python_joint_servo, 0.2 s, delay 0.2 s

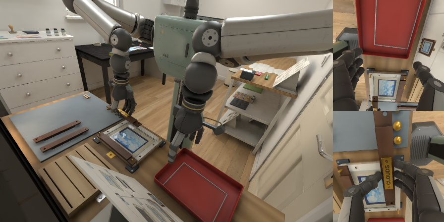R joints 111 21 -112 124 -68 9 10, 400 -72 80, -1 -1 -100, -100 -1 1, 22, tips 0 -21 145, 23 18 146, 0 18 147, -23 18 147. L joints 126 53 -122 124 -76 15 -22, 443 273 143, 1 0 -100, 100 1 1, 105, tips 0 62 145, 23 -60 147, 0 -61 146, -23 -60 147. Torso joints 691. Base. Camera 763 404 498, -69 -46 -56, -60 79 11
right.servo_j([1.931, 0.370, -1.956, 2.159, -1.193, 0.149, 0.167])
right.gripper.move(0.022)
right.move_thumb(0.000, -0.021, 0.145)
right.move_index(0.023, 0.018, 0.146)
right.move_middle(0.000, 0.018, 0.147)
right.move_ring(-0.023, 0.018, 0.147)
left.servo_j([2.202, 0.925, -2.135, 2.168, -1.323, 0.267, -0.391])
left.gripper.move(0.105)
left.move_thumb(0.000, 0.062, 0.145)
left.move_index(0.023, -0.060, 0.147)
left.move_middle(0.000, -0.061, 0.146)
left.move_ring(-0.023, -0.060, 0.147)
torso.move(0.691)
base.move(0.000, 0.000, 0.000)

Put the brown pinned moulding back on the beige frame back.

right.servo_j([1.900, 0.122, -1.887, 2.038, -1.189, 0.177, 0.312])
right.gripper.move(0.007)
right.move_thumb(0.000, -0.005, 0.138)
right.move_index(0.023, 0.009, 0.143)
right.move_middle(0.000, 0.009, 0.144)
right.move_ring(-0.023, 0.008, 0.144)
left.servo_j([2.203, 0.925, -2.135, 2.168, -1.324, 0.269, -0.391])
left.move_middle(0.000, -0.061, 0.147)
